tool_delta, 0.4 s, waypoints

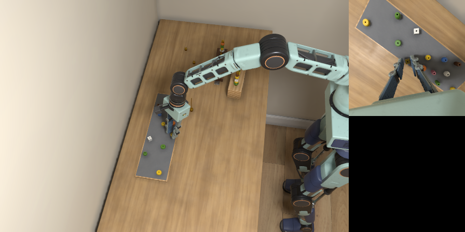R -58 1423 890, -14 98 -12, -65 0 76, 24. Base. Camera 1468, -3 83 56, 100 3 0

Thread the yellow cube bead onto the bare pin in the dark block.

R497500514 B500500500
